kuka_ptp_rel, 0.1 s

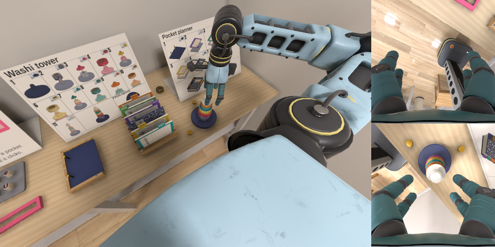R joints 84 98 -77 135 -84 94 -100, 318 -349 174, 0 0 -100, 74 -67 0, 65, tips 19 -40 131, 19 41 131, -19 40 131, -19 -40 131. L joints 112 111 -84 130 -79 115 -49, 267 432 249, -1 1 -100, 34 -94 -1, 112, tips 19 66 131, 19 -66 131, -19 -66 131, -19 66 131. Torso joints 672. Base. Head -40 59. Camera 103 -44 557, 40 -33 -85, -64 -77 0

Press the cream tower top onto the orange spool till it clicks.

R: PTP_REL {A1 0.69, A2 -3.68, A3 1.37, A4 0.11, A5 1.39, A6 1.53, A7 4.00}
